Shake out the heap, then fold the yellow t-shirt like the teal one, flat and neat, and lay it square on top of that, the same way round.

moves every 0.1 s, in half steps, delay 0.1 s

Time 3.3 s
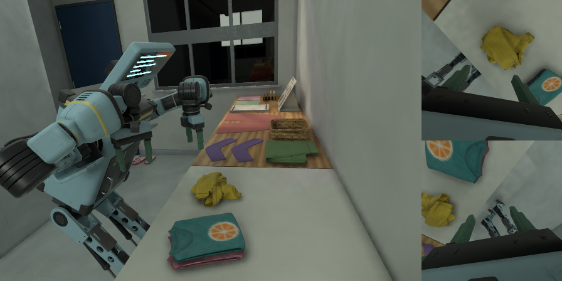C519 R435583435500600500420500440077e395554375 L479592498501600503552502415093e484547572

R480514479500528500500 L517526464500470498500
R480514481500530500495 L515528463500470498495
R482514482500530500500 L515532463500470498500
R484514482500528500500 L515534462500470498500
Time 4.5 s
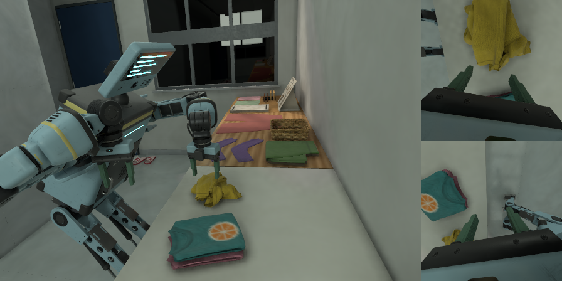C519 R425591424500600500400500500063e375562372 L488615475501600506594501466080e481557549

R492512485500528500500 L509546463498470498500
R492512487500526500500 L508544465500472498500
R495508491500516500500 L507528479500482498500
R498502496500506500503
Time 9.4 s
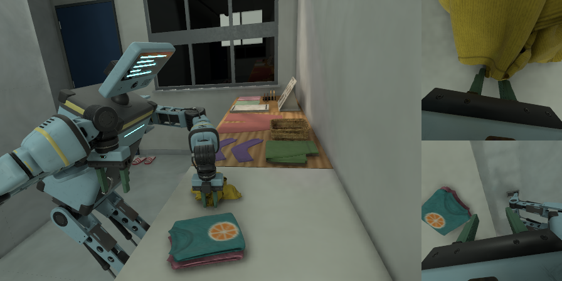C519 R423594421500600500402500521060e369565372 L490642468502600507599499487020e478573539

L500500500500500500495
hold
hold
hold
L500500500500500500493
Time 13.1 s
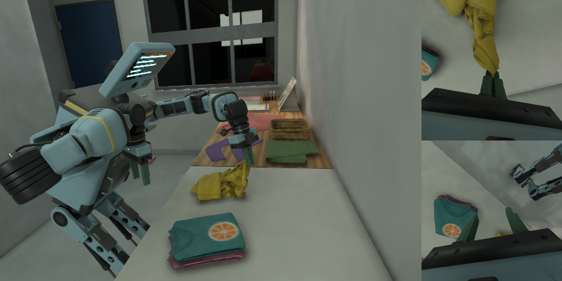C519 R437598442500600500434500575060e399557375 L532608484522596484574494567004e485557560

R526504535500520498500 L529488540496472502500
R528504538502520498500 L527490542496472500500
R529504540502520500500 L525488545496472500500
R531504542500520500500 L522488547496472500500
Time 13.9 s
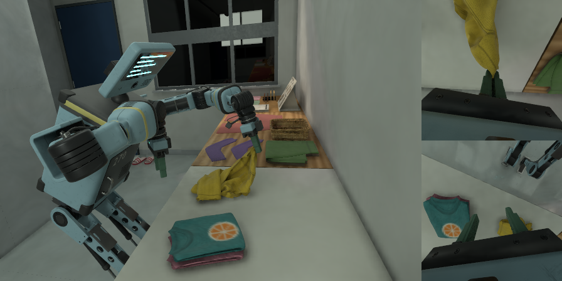C519 R450600460499600500461500592060e422552387 L543603504527596489540500592004e486555573

R536504549500520498500 L517492558496472500500
R538506549500520500500 L515494560496472502500
R538506551500520500500 L515494562494472501500
R538506551500520498500 L515496562494472499500e494492548
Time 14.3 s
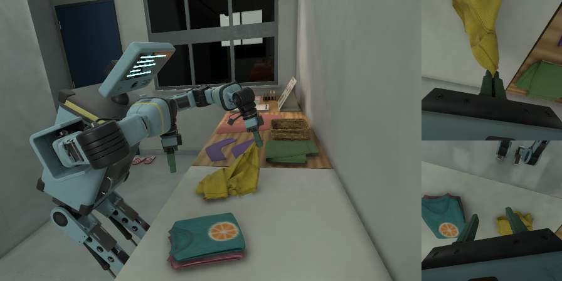C519 R458601470499600500476500597060e433549396 L546602517529595491519503598004e486554583

R537504547500518498500 L511498560496474500500
R523502529502512500500 L506498537498484502500
R507502511502504500500 L501500512
R500500500
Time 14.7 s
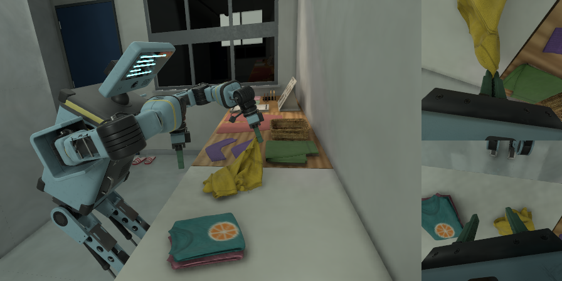C519 R464602479500600500487500599060e441548405 L548601527530595493504506600004e485553591

hold
hold
hold
hold
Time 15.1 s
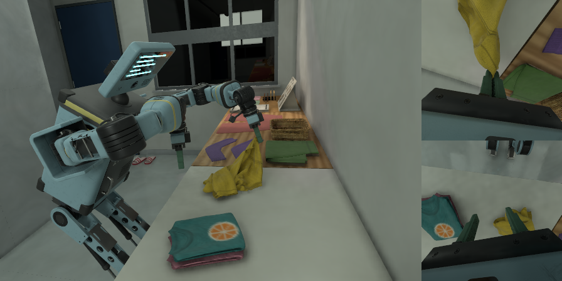C519 R464601479500600500486500599060e441548405 L548601527530595493505506600004e485553591

R502502504500500500497
R512508532498502498500
R527516560499504494497
R532520570499506494500e540496565 L502502502
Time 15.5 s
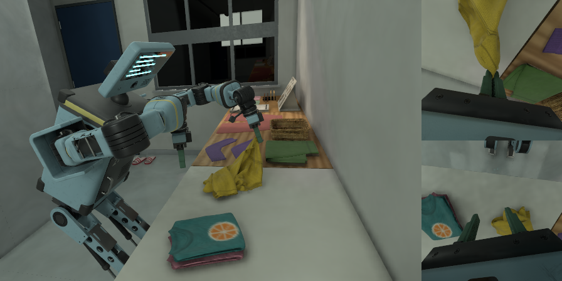C519 R466603483501600500487501599054e443548408 L548601527530595493505506600004e485553591

R532520568499506494497e536494567
R530520564499506492500
R527522560499506492496
R527524556501506492500
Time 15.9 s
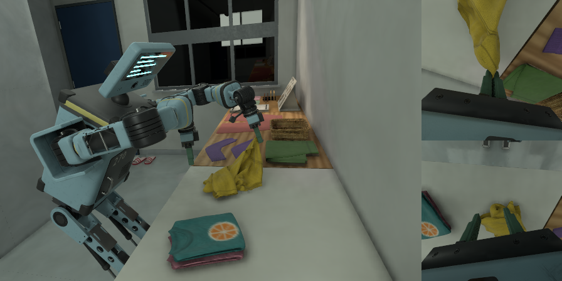C519 R472607498506600498492502600047e451548422 L548601527530595493505506600004e485553591

R528524552501504494497
R526524548499504494500
R525526543499506492500
R523528539
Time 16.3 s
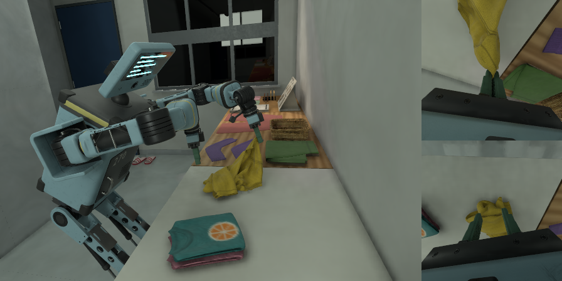C519 R478613509511599497496503600044e456550434 L548601527530595493505506600004e485553591

R524530537500502496500
R524532535500502496500
R522532535500502496503
R522532531500502496500
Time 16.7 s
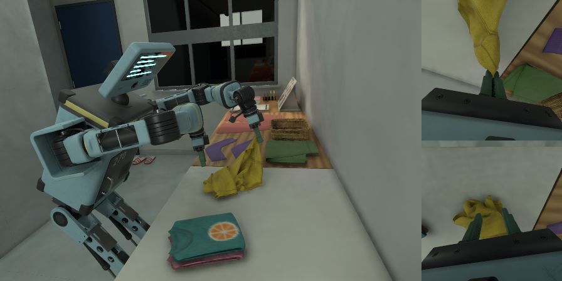C519 R484620517513599497498503600046e459554444 L548601527530595493505506600004e485553591

R521536527498502496494
R518536518498502496500
R513536512500502496500
R509540505
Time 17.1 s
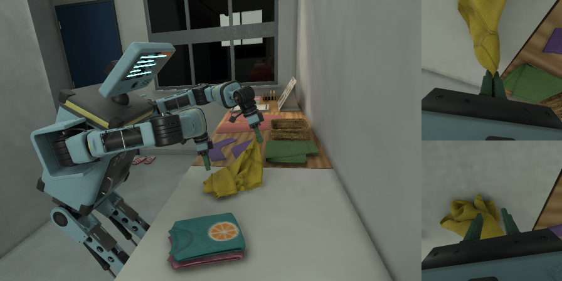C519 R488627522516599496500504600041e460559451 L548601527530595493505506600004e485553591

R508542499
R506542497
R505534495e500510498
R503524492
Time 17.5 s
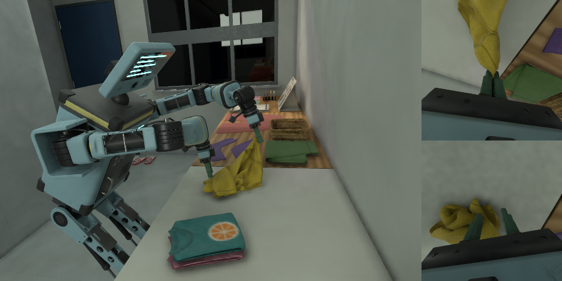C519 R489636522517599496500504600041e461564452 L548601527530595493505506600004e485553591

R501514490
R498510486
R500506482
R499502488
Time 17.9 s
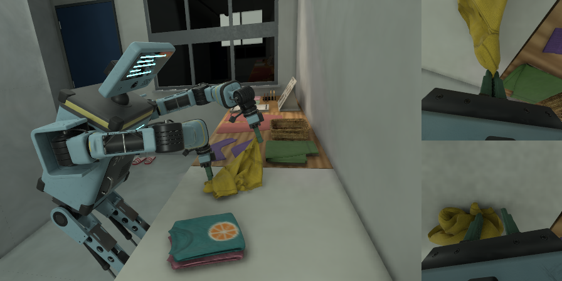C519 R489639520517599496500504600041e461565451 L548601527530595493505506600004e485553591

hold
hold
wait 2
R500502500
R502506500
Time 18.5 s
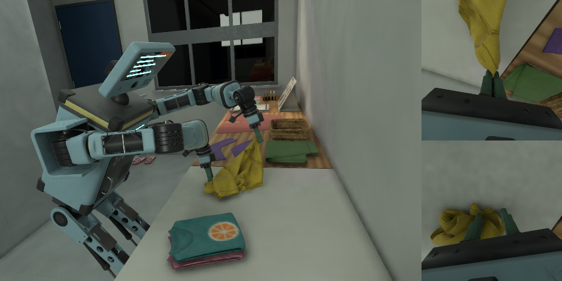C519 R489640519517599496500504600041e461565449 L548601527530595493505506600004e485553591

R502510500
R500510500
R500510498
R500500500
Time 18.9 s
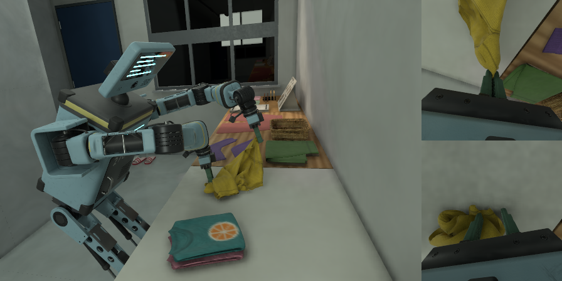C519 R489641519517598496500504600041e461565449 L548601527530595493505506600004e485553591

R500498500
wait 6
R500504498
hold
hold
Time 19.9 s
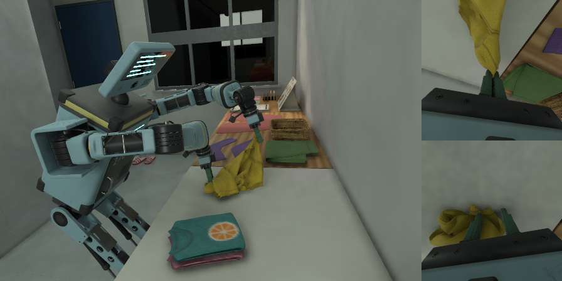C519 R489641519517598496500504600041e461565449 L548601527530595493505506600004e485553591

R500504500500502500493
hold
hold
hold
R500504500502500500493
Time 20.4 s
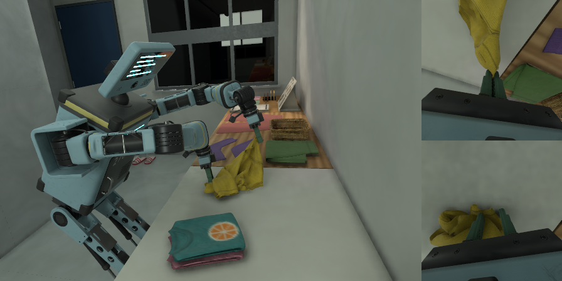C519 R489641519517598496501504600034e461565449 L548601527530595493505506600004e485553591

hold
hold
hold
R500504502500500500493
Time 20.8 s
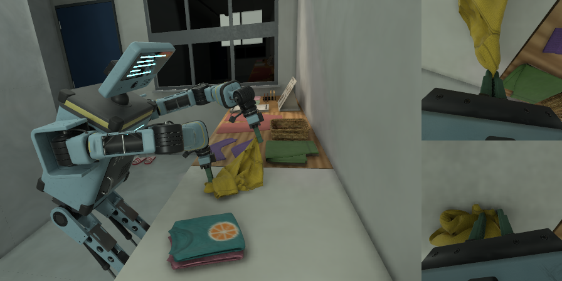C519 R489641519517598496501504600027e461565449 L548601527530595493505506600004e485553591

hold
hold
hold
R500506500502500500493
hold
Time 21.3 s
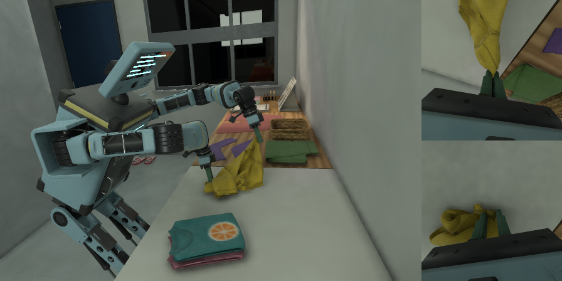C519 R489641519517598496501504600020e461565449 L548601527530595493505506600004e485553591

R500504502
hold
R500506502500500502495
hold
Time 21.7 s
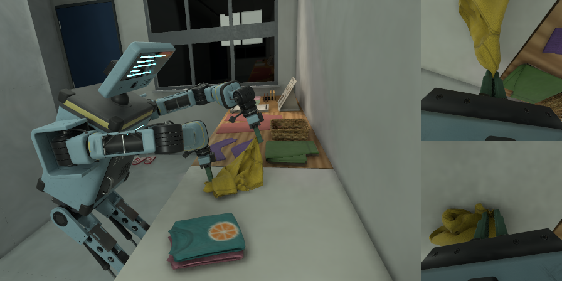C519 R490641519518598496501504600008e461565449 L548601527530595493505506600004e485553591

R500504500
hold
R500506502502500500495
hold
R500504500
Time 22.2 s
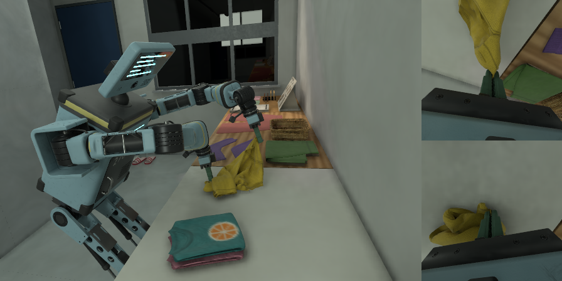C519 R490641519517598496501504600003e461565449 L548601527530595493505506600004e485553591

hold
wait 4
R492486499500498500500 L500490500496496500500
R484468498498494498500 L500478502494490497500
R482458496498494498500 L500470502493488495500
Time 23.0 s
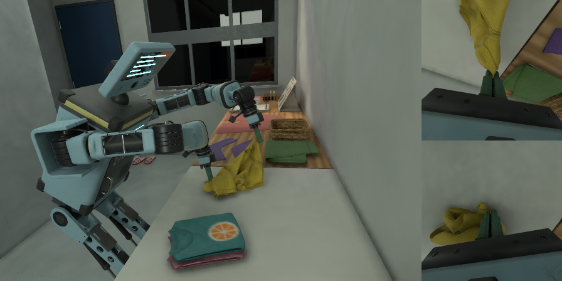C519 R489639519517598496500504600003e461565449 L548601527530595492504507600004e485553592

R483456492498494498500 L500470502493490495500
R485454490498494498500 L500472504492490497500
R487454488498494498500 L500472504492490497500
R490452487498494498500 L498468504492490497500
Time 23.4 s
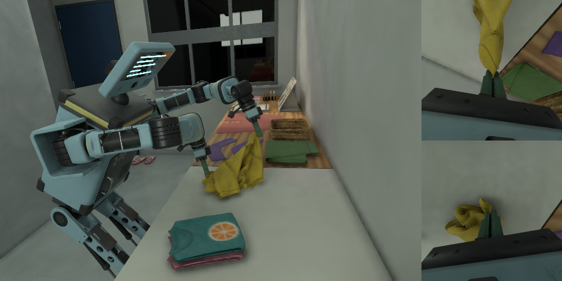C519 R485630517520598496496505600003e460558446 L548594527534593490496512599004e484550594

R490450487498494498500 L498468504494490497500
R492450485498494500500 L498468504494490497500
R494450483498494500500 L498468504492488497500
R496450481498494498500 L497466506492488497500
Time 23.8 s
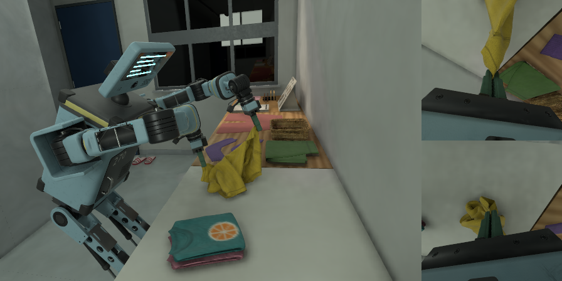C519 R483619514522597496491507599003e458552442 L548587528537592488489517598004e483548596

R498448480498492496500 L497464506492490497500
R503446474497488494500e483464474 L495464505488488497500
R506442468497484490500e478462463 L493462505484486498500
R508438455499482488500e472466446 L491458505480486498500
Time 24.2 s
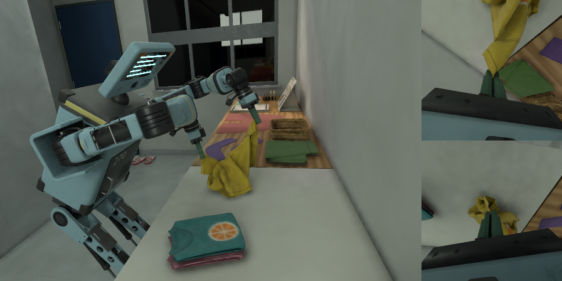C519 R483607509525597496485508598003e455545436 L547580529541590485481525595004e481545599

R509438445499480488500 L489458505480486498500
R512436435499480488500 L489456507480484498500
R513434429499482488500 L487454508480484498500
R513432425499482488500 L485452508482486498500
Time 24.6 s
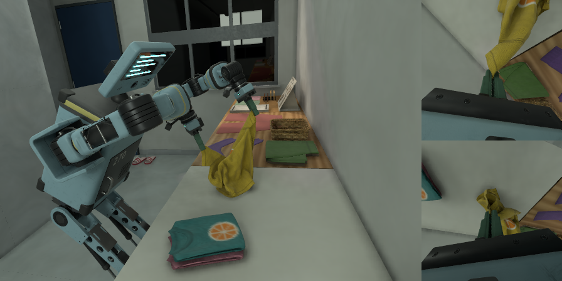C519 R486592495536593501470511595003e446538418 L545569531545586476470540586004e478543606

R515432423497480488500 L485452510482486498500
R515434423497480488500 L485454510482484498500
R515434425499482488500 L485454510480484498500e483486524
R514438431499482488500e448500445 L485456508480486498500
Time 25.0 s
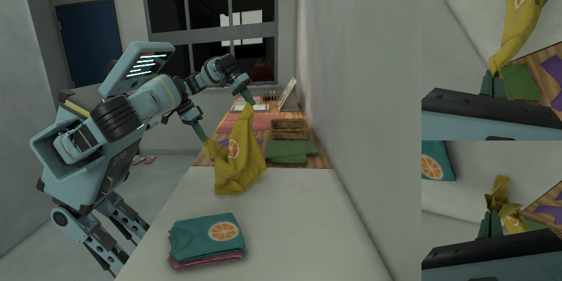C519 R489578481544590505459515590003e437537406 L541560533550582470462551577004e476541610

R514438437497482488500e451498454 L485456508480486498500
R514440449498482486500e460498465 L485458506482486498500
R513446457497482488500 L487462508482486498500
R512448465495482487500 L487464506482486502500
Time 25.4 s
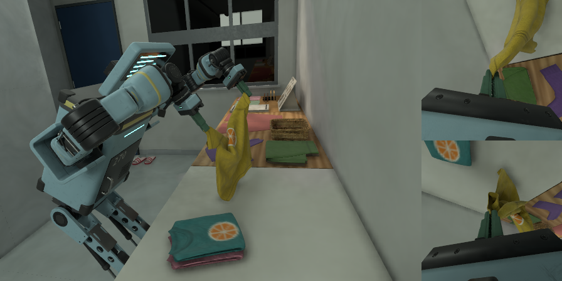C519 R492565467551585511448520583003e427537396 L538550535555576465455562564004e472538615

R512448471494484487500 L487466506483488506500
R511450473492484487500 L485466506483490506500
R511452473492484487500 L485466506483490506500
R511454475492486487500 L485468504483490508500
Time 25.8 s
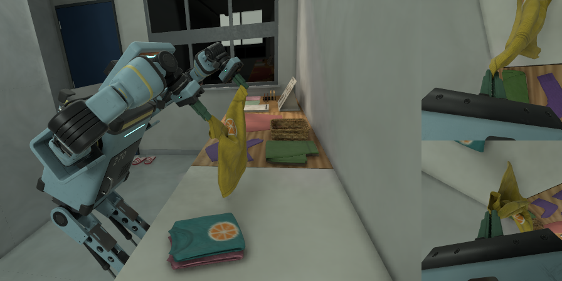C519 R494553460557581515440529575003e422537393 L535542536557572460448569551004e470537617

R511452477492486487500 L485468504483490508500
R511454477490484487500 L485468504483490508500
R511454479490484487500 L485468506483490508500
R510456481492486487500 L487470506483490506500
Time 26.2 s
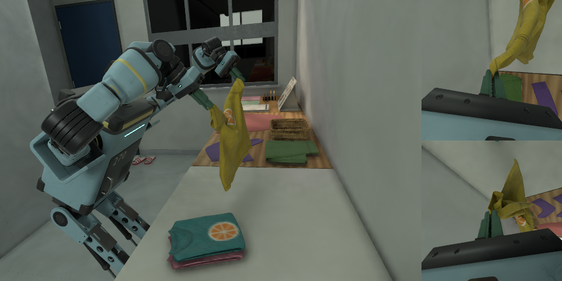C519 R497543455563576516435540565003e420536391 L532535537556570455441571538004e469536619

R510458483492486487500e488492497 L485472504483490506500
R510460483492484487500 L486474502485490508500
R510460485491484489500 L485472504485490508500
R510460487491484489500 L486472502483490506500
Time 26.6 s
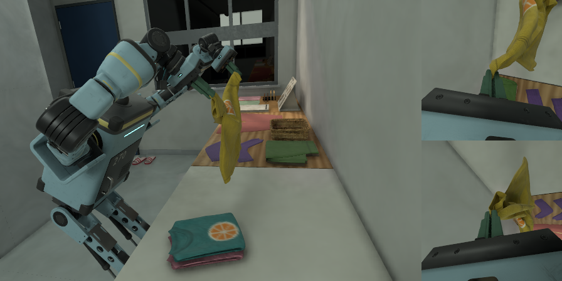C519 R499534451569570519433551554003e418535391 L529529538556567451435572524004e467535620

R509462489492486487500 L485474504483490506500
R511464491492486487500 L487476505483490508500e502506502
R511464493492484487500 L487476505483490508500e502508502
R510466497492484487500 L488478503483490506500
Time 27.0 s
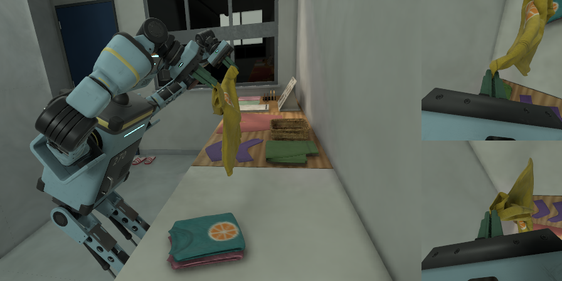C519 R501525448572565523432560543003e418534391 L525523539556563447430570510004e466535621

R508470499492486487500 L488478503485490506500
R504482500495492491500 L492486501491494505500
R502496500
hold
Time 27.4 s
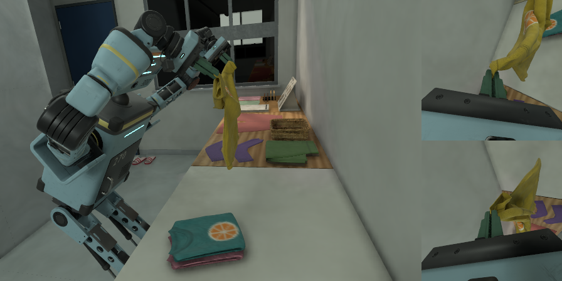C519 R503519448575560527434568533003e418534392 L523519539557561445426568498004e466535622

hold
R500500500
hold
hold
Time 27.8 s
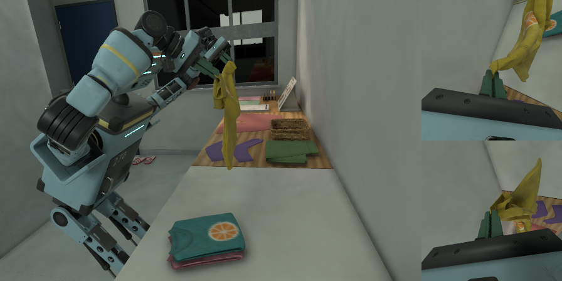C519 R503519448575560527434568533003e418534392 L523519539557561445426567498004e466535622

hold
hold
hold
hold
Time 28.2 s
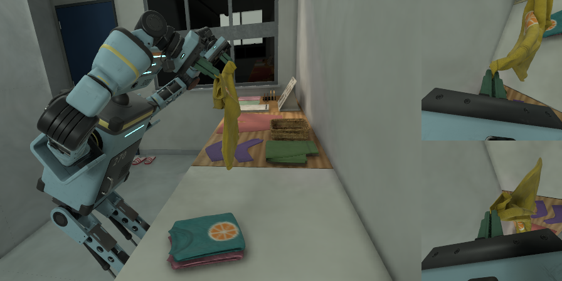C519 R503519448575560527434568533003e418534392 L523519539557561445426567498004e466535622

hold
hold
hold
hold
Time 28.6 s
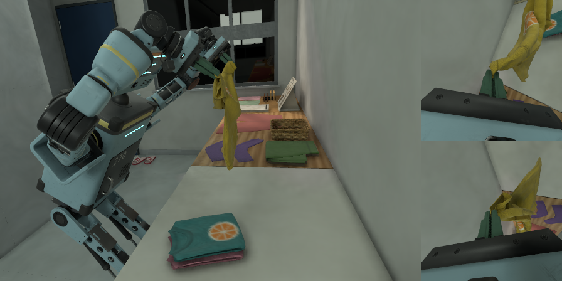C519 R503519448575560527434568533003e418534392 L523519539557561445426567498004e466535622

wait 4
R500500498 L500500502
R497498488500498500500 L501500512498498498500
R497496477 L504502521
R495504475 L505510525
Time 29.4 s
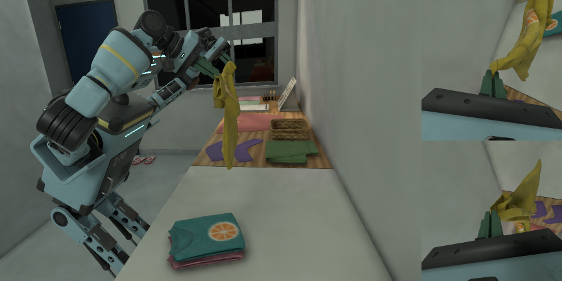C519 R503519446575560527434568532003e418535391 L523519541558560445427568497004e465535623

R495522477 L503522523
R492552485e475526473 L500550516
R493562491 L499562510
R513496494 L514496502
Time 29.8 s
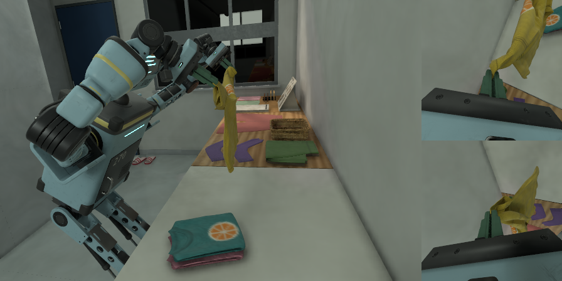C519 R502527442575560527434568532003e414538387 L524527545558560445427568497004e464540628

R537414492500500502500 L537414494
R545380491 L546380489
R531418494 L531418492500500500500
L508468497
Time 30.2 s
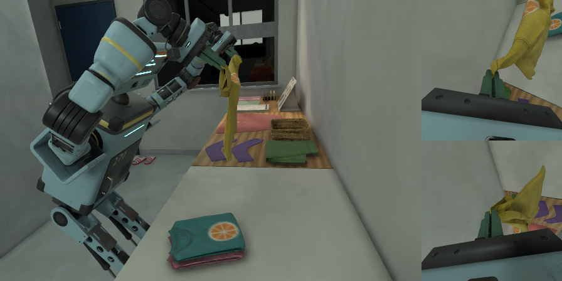C519 R509510440574561528433567532003e420532394 L531511544557560444426568498004e467533620

R484536502 L483536504
R463592508e459552443 L463592510e481552570
R454620511e447562435 L454620511e474564579
R452620510 L452618510e471562571
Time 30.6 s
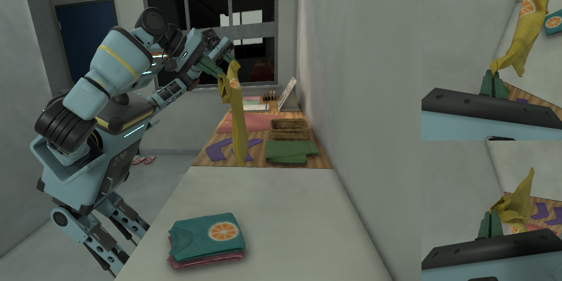C519 R504522441575560527434568532003e418535391 L526522545558559445427569497004e465536624

R483540504 L483540504
R523438495 L525440495
R545382491 L546384489
R550380490 L548380488
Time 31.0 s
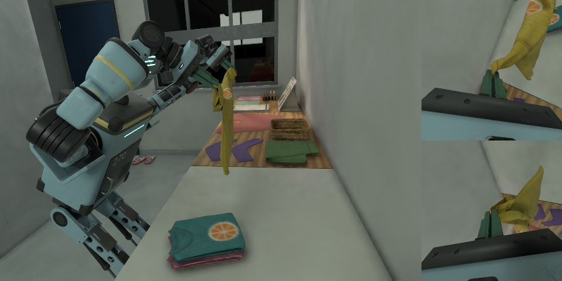C519 R504522441575561528433567532003e415539387 L526523545557560444426568498004e464541629

R531420494 L531418492
R508470497 L510470497
R486538502e479520471 L485538504
R465594506e459548443 L465594510
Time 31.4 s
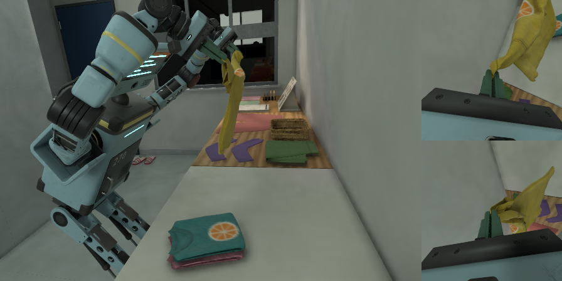C519 R509510440575561527434568532003e422530397 L531510544558560444427568497004e467531617

R455622509 L454622513
R452620510 L452618512e471562571
R483540504 L483538504e487516525
R523438495 L523440495e515464463
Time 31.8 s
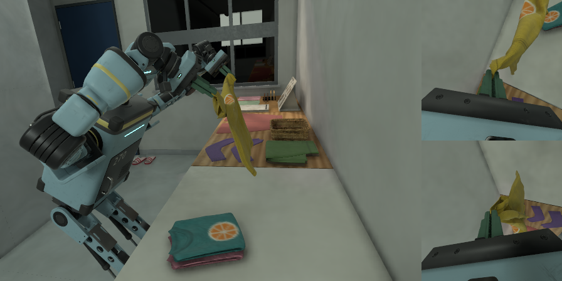C519 R500533442575560527434568532003e412542384 L522533546558560445427568497004e463544632

R545384491 L546384487e525434428
R550382490 L550380488
R531418494 L531418492
L508470497
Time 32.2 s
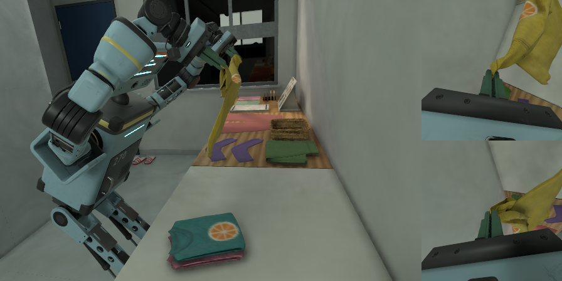C519 R509510440574561528433567532003e420531394 L531510544557560444426567498004e466533620

R484536502 L485536506
R463590508 L464590512
R452616510 L452616512
R450612510e448558445 L450612512
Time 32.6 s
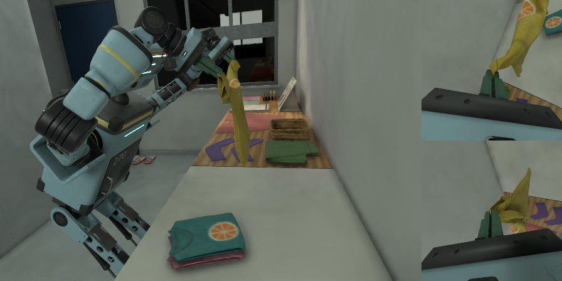C519 R504521441575560527434568532003e418535391 L526522545558559445427568497004e465536624

R461580503e458536465 L463580510
R478540499 L481540510
R492516499 L493516505
hold
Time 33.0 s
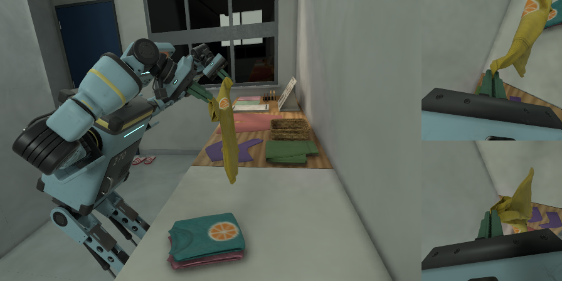C519 R497536442575560527434568532003e409544382 L519536547558560444427568497004e461546635

hold
hold
hold
hold
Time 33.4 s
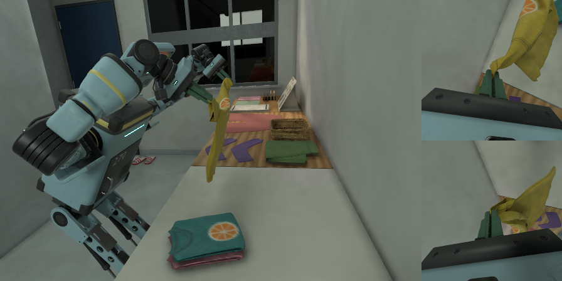C519 R497536442575561527434567532003e409544382 L519536547558560444427568497004e461546635

hold
hold
hold
hold
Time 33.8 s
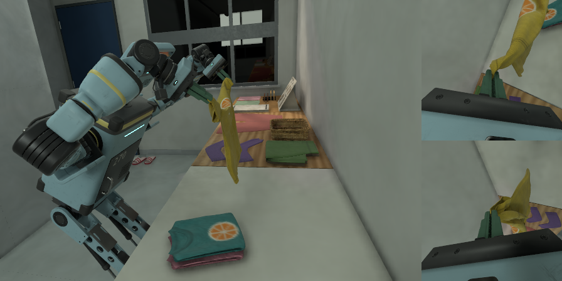C519 R497536442575561527434567532003e409544382 L520536547558560444427568497004e461546635

hold
hold
hold
hold
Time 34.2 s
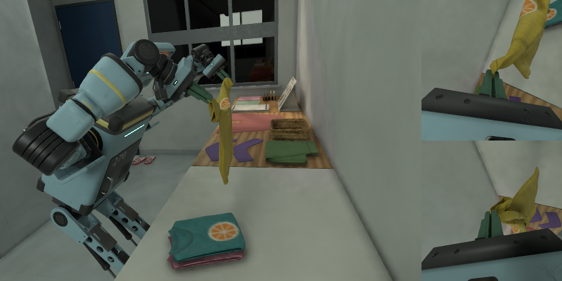C519 R497536442575561527434567532003e409544382 L520536547558560444427568497004e461546635

hold
hold
hold
hold
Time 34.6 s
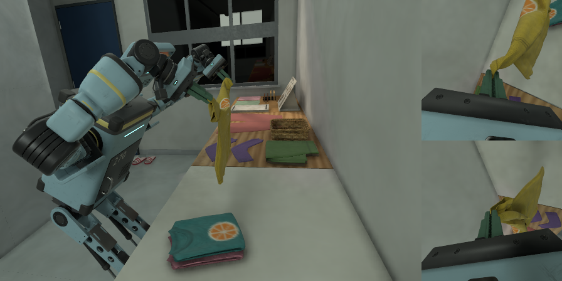C519 R497536442575561527434567532003e409544382 L519536547558560444427568497004e461546635

hold
hold
hold
hold
